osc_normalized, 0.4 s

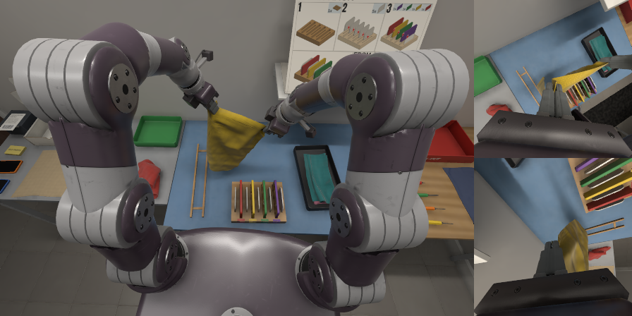R 487 -64 1128, 33 28 -90, -93 28 -25, 2. L 496 122 1203, 27 -27 -92, -59 -81 7, 5. Base. Head 5 57. Camera 12 6 1677, 54 4 -84, 8 -100 0

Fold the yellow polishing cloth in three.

[0.054, -0.008, 0.083, -0.249, 0.007, 0.165, 0.99, 0.019, 0.076, -0.151, -0.023, 0.064, 0.285, 1.00, 0.000, 0.000, 0.000, 0.000, 0.000]
